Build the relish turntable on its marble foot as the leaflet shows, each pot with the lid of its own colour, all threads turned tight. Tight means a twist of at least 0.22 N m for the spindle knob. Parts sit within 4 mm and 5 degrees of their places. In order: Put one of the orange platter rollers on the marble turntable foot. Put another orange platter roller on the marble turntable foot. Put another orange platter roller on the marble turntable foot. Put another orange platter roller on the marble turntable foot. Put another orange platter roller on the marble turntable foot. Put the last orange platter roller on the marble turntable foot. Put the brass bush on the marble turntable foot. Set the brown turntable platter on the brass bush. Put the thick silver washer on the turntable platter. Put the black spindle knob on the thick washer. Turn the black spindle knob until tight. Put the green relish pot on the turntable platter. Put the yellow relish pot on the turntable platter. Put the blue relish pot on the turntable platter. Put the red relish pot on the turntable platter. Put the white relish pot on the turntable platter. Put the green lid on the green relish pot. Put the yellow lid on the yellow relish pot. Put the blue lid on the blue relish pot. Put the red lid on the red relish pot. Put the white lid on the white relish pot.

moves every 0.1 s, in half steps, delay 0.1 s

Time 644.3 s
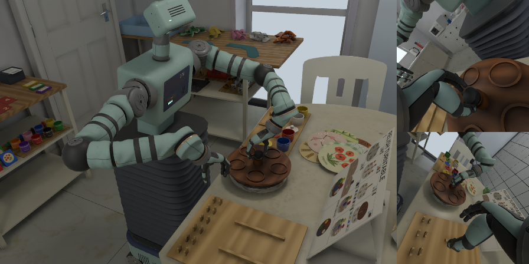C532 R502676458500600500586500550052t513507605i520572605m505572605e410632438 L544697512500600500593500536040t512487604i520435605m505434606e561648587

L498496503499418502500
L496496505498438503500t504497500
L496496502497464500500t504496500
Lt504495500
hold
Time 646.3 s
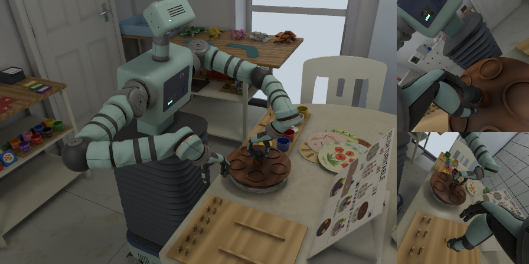C532 R502676457500600500586500550052t513507605i520572605m505572605e411632438 L544697512498600500596502473030t513490604i520444606m505451605e556646576

L501498506501560498500i500502499m500505500
L502496507501534498500i500502499m500505500
Lt500491500i500505499m500501499
Lt501479497i500511498m500506496
Lt502470492i499517495m499510493
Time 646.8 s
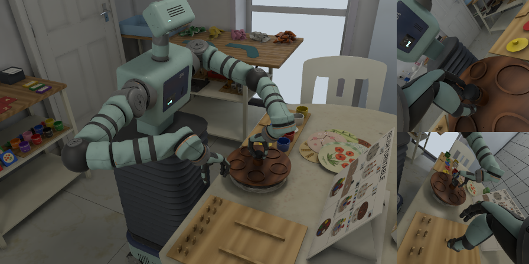C532 R502676457500600500586500550052t513507605i520572605m505572605e411632438 L544696511498600500579502439024t513485604i519441606m505456605e550643565

Lt503474491i499518494m499511493
L499498504500500500500t503476491i498522493m500510495
Lt505480492i498521494m500507498
Lt505480492i497521493m499508497
Lt505479491i497521493m499508496
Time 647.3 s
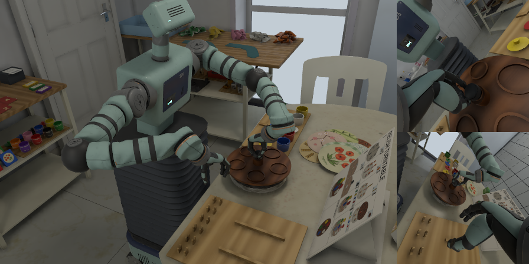C532 R502676457500600500586500550052t513507605i520572605m505572605e411632438 L543696511497600500579502439004t510471602i521444606m504465601e550643565

Lt505478491i497522493m499509496
Lt505479490m498507496
Lt504488495i497513495m500497500
Lt502505500i498500498m501481504
Lt502516502i499491499m501468505
Lt503518502i498490499m501477503
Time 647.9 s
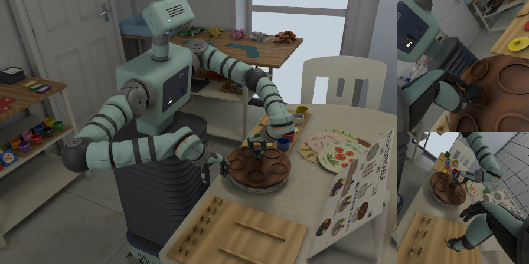C532 R502676457500600500586500550052t513507605i520572605m505572605e411632438 L542696511497600500579502439004t511471602i522445606m505464602e550643565

Lt503516501i499491499m500484500
Lt501506500
Lt499500500i500499500
Lt499497501i500501501m500499500
Li500502501m500501500
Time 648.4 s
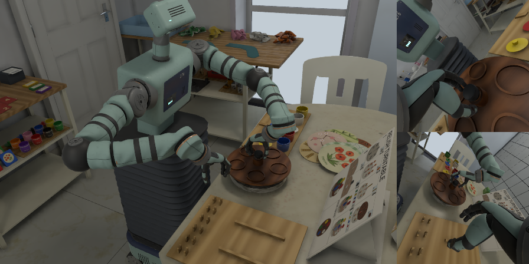C532 R502676458500600500586500550052t513507605i520572605m505572605e411632438 L544697512498600500579502439043t513489604i520433605m505434605e550643565

Lm500501500
Lt500499500i500501500
hold
L500496503500494500500
L502496504501474498500
L504498505500448497500
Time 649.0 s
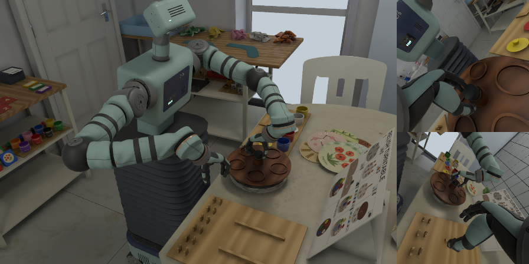C532 R502676458500600500586500550052t513507605i520572605m505572605e411632438 L544697512498600500580502441039t513486605i520435606m505435605e550643566

L501498506498426499500
L499498504499412502500
L499498504499406502500
L499498502500404500500
L499496502500404500500
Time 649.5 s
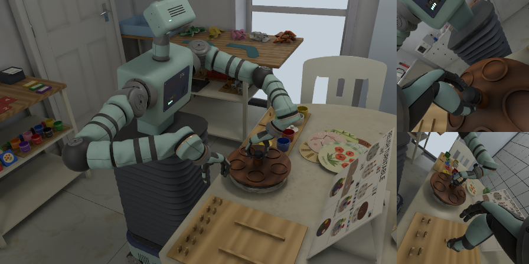C532 R502676458500600500586500550052t513507605i520572605m505572605e411632438 L544697512499600500600501507039t513486605i520435606m505435605e559648582

L499496502497404500500e522502581
L498498503497404500500
L496498505497404500500
L495496504497404500500t504497500
L496496502499404502500t504496500
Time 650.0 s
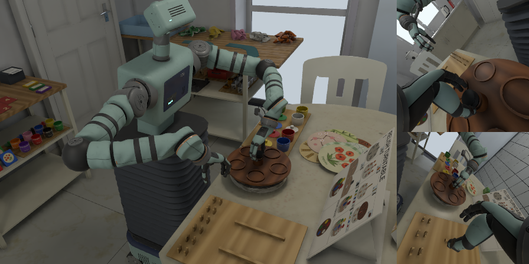C532 R502676458500600500586500550052t513507605i520572605m505572605e410632438 L545697512501600499555500583042t510489605i520435606m505435605e565647602

L494498501499404502500t505495500e501502508
L496496499498404499500t504494500
L498496499498404499500
L500496500498408499500t502495499
L499496502498420499500
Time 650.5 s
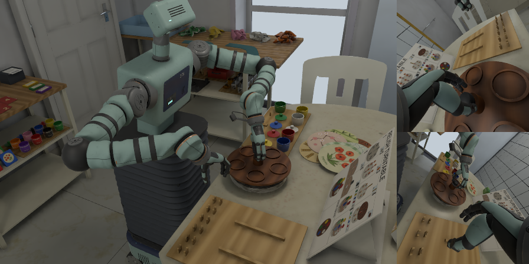C532 R502676458500600500586500550052t513507605i520572605m505572605e411632438 L544697512500600500468500595039t515486605i520435606m505435605e565647603

L499496502500440497500t500497500
L499496502500468497500t498500500
Lt498502501
Lt498503500
hold
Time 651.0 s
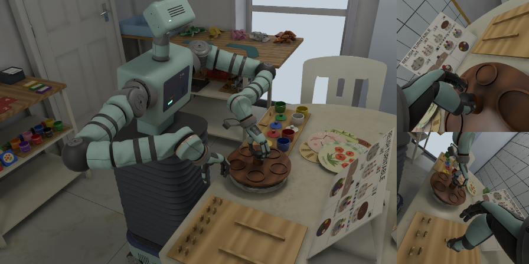C532 R502676457500600500586500550052t513507605i520572605m505572605e411632438 L544696512501600499430501571037t514484604i520435606m505435605e563649595

Lt499496500i500504500m500504500
L499498502500502500500i500506500m500505500
L499498502500504500500t500495500i500506500m500505500
L500498503500504500500t500501500i500506500m500505500
L500496503500510500500t500501500i500506500m500505500
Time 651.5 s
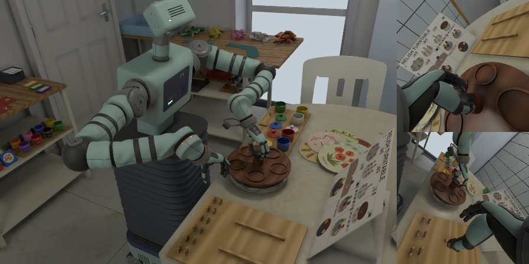C532 R502676458500600500586500550052t513507605i520572605m505572605e411632438 L544697512501600499431501573030t513483605i520440606m505439605e563649595

L500496503500530500500i500506500m500505500
L499498504500552500500i500506500m500505500
L499498504500572500500i500506500m500505500
L499498504500588500500i500506500m500501500
L499498504500594500500i500507499m500500499
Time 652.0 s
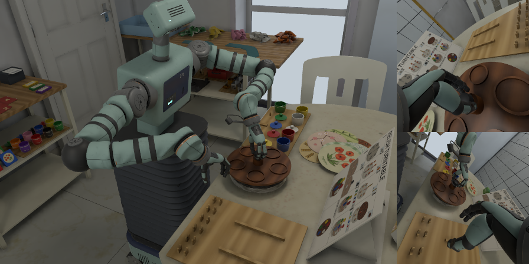C532 R502676458500600500586500550052t513507605i520572605m505572605e411632438 L544697512501600500463501593025t515485605i520449606m505446606e565648602

L500498503499596502500
L502496501499596502500t498484497i499506498m500507498
L504496501499594502500t497472492i497509496m499512495
L507496500499594502500t495465488i496513494m499515494
L507496498499596502500t494469489i497514493
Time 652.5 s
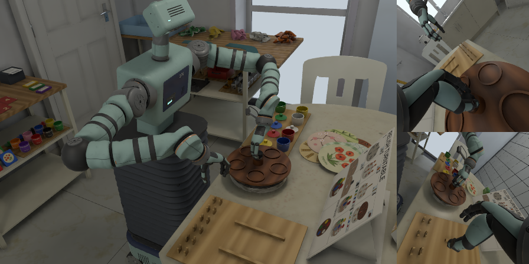C532 R502676458500600500586500550052t513507605i520572605m505572605e411632438 L543697513500600499549500587017t523482604i520454605m505450604e566644603

L507496498500598500500t491472489i497516492m500513494
L506496499500598500500t488480492i497516493
L506494499500596500500t489485494i494512496m499512495
L504494501500596500500
L504496501500596500500i495513495m499509497
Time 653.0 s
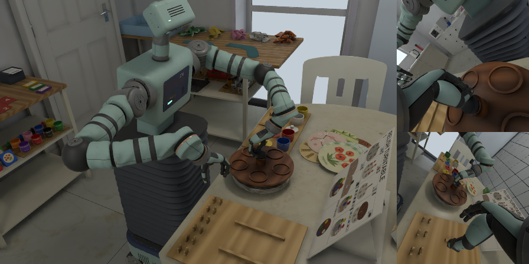C532 R502676458500600500586500550052t513507605i520572605m505572605e411632438 L544697512498600499599502516000t525458597i520460604m505459601e561647585

L504498501498592499500t492491496i496516492m501507497
L507498500500578497500t492491496i495518491m500507497
L509498502501560498500t491491496
L509498502501532498500
Lt490491496m500501500
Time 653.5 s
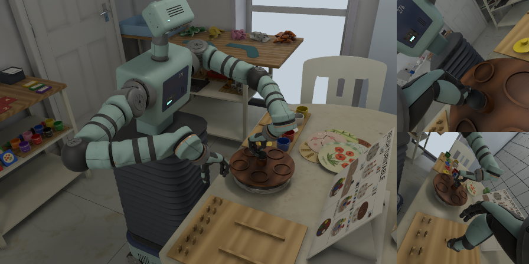C532 R502676458500600500586500550052t513507605i520572605m505572605e411632438 L543696512497600500582502444000t527455597i520459605m504469598e551643567

L509498502500504497500
Lm500501500
Lt490491495
L502498501500500500500
hold
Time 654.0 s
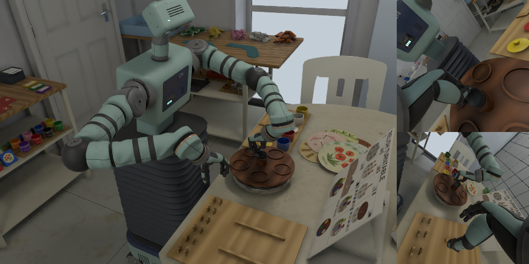C532 R502676458500600500586500550052t513507605i520572605m505572605e411632438 L543696512498600500580501440000t527454597i520458606m504470598e550643566

hold
hold
L499498502500500500500
hold
hold
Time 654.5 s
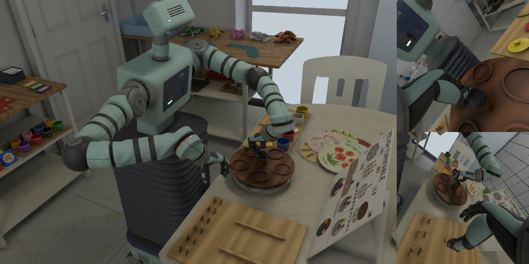C532 R502676458500600500586500550052t513507605i520572605m505572605e411632438 L543696512498600500580502440000t527455597i520459605m504470598e551643566

Lt490490496i493516491
L499498502500500500500t490491496i493515490
Lt491491496
L500498503i492514491
Lt490491495i491513492
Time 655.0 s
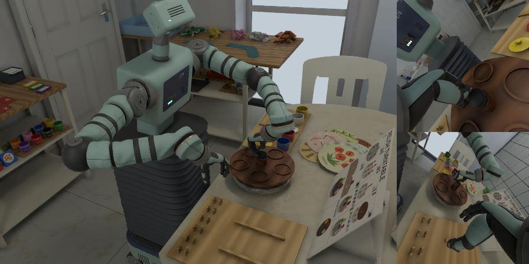C532 R502676458500600500586500550052t513507605i520572605m505572605e411632438 L542696512497600500580502440000t529456598i521460604m504470598e551643566

hold
Lt490495497i492508496m500497502
Lt489509503i495498500m501484506
Lt491527506i499479503m501473507
Lt494531506i500471503m501472505
Lt491536506i499475503m501482502
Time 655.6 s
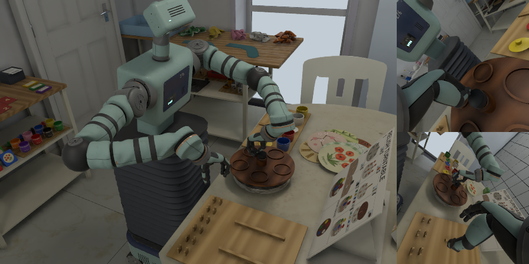C532 R502676458500600500586500550052t513507605i520572605m505572605e411632438 L542696512497600500580502440000t524458597i517450606m505451604e551643566

Lt490538506i501488500m500489501
Lt487540505i501496499
Lt484544504m500497500
Lt484543502i501500500
Lt487542500
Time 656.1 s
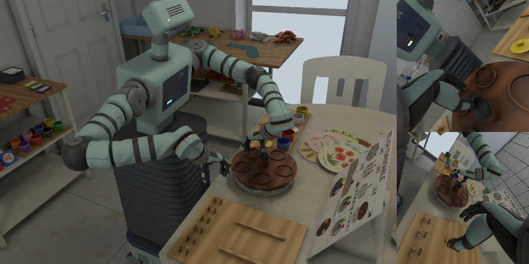C532 R502676458500600500586500550052t513507605i520572605m505572605e411632438 L542695513498600500581502441025t519472600i517433606m505436606e551643567

Lt487540497i501501500
Lt486536496
Li501501499
L507512498502500501500t489527495
L511512496502484501500t489524496
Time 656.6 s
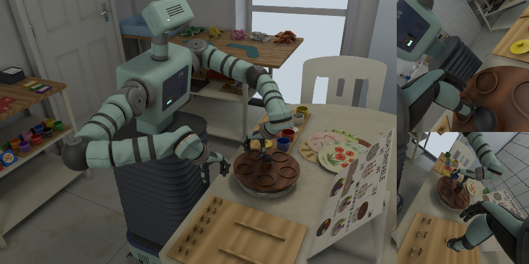C532 R501676458500600500586500550052t513507605i520572605m505572605e411633438 L542694513499600499581501441038t513485604i519434606m505435605e551642567

L516514495502460501500t491521496i501501500
L515514496502434501500t493520497
L511512498502416501500t496519498
L512510501500406503500t500518500
L512510504500404503500t503518500
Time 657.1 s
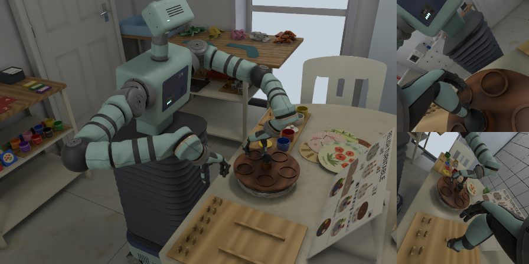C532 R501676457500600500586500550052t513507605i520572605m505572605e411633438 L543695511500600499600500492031t504478600i520435605m505435605e557645576

L511508506500402503500t504520501e529512586
L510504507499402502500t505521502
L504500505499402502500t505511501
L498496503499402502500t505495503
L493494502497404500500t503491503
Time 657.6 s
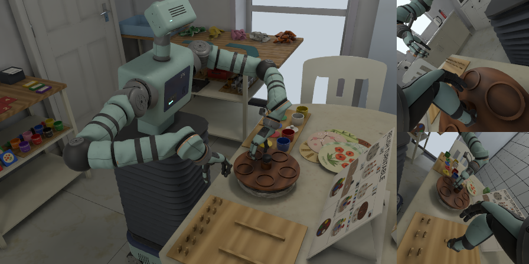C532 R503676458500600500586500550052t513507605i520572605m505572605e411632438 L545697512501600500566500575048t511496602i520435605m505435605e565647598

L495496504497406500500t501491502
L498498503499406502500t500496501e502496514
L499498502499404502500
L500498500498404499500
L502496501498404499500
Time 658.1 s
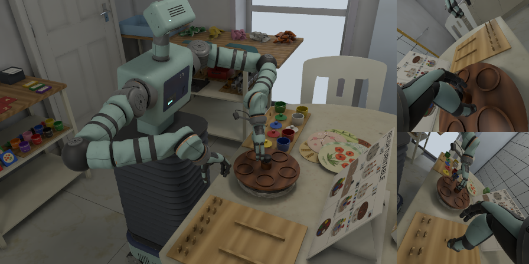C532 R502676458500600500586500550052t513507605i520572605m505572605e411632438 L544697512500600500482500598040t513487604i520435605m506434605e566644605

L503496502498416499500
L509498504500432497500
L511498508500458497500m497503499
L511496508501482498500m496503499
Lm496503499
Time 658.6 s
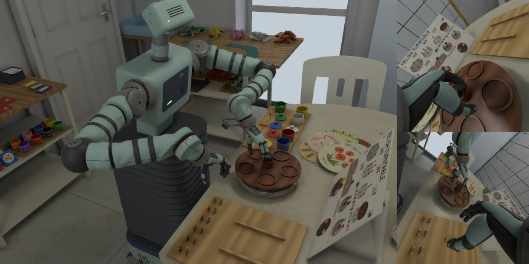C532 R502676457500600500586500550052t513507605i520572605m505572605e411632438 L543697511501600499432502573040t513487605i520435605m509433606e564647595

L508498509
Lt500499500i500502500m495504499
L508498509500498500500t500495500i500505500m496506500
L508498509500500500500i500505500m497506500
L508498509501502498500t500495500i500505500
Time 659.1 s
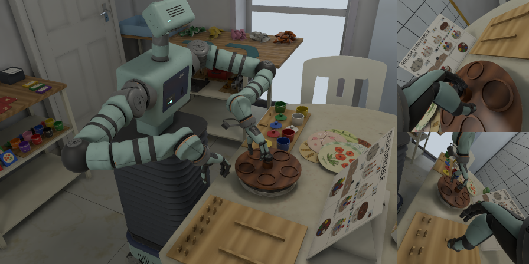C532 R502676457500600500586500550052t513507605i520572605m505572605e411632438 L543696511501600499431502573036t513485605i520438605m508434606e564647595

L507498510501504498500t500496500i500505500m497507499
L506498509502522501500t500496500i500505500m497507499
L506500509502546501500t500496500i500505500m497508499
L506500509502574501500t500495500i500505500m498508499
L501500508502596501500t500495500i500505500m498507499
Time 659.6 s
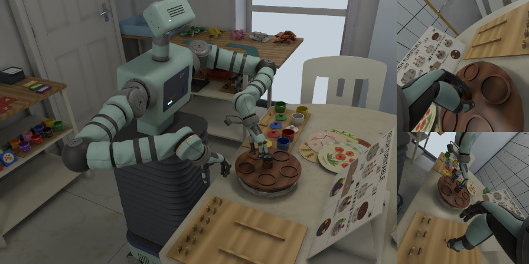C532 R502676458500600500586500550052t513507605i520572605m505572605e411632438 L544697512501600500454501589023t513479605i520446605m506440606e565647599

L501498506502604501500t500496500i500506500m499506500
L502496501500606500500t500495500i500506500m500505500
L503496500499606502500t499495500i500506500m500505500
L503494500499608502500t499495500i500506500m500506500
L502494501498608503500t500495500i500505500m500506500
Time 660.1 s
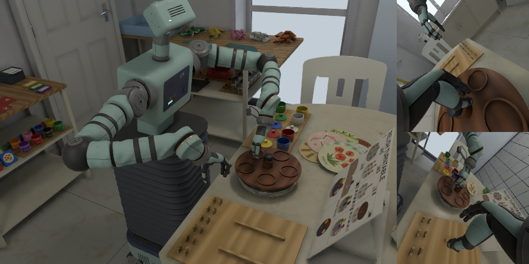C532 R502676458500600500586500550052t513507605i520572605m505572605e411632438 L545697513501600500549499587007t513471605i520454606m505449605e566642604

L500496503498608503500t500495500m500506500
L499496502499608502500t500494500m500506500
L500496500500606500500t500497499i499502499m500502499
L500496500501606498500t501489496i498506498m499505497
L500496503501606498500t503479490i497510495m499510494
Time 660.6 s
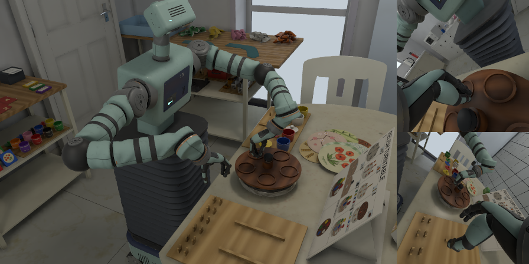C532 R502676458500600500586500550052t513507605i520572605m505572605e411632438 L545697512498600499600502503000t512465605i520458605m505456605e561646585

L500496503501592498500t502482492i498509496m499508496
L500496503501574498500t501492497i499504498m500503499
L500496503500544497500t501500500i499501500m500500501
L500496503500516497500i499500500m500499501
hold
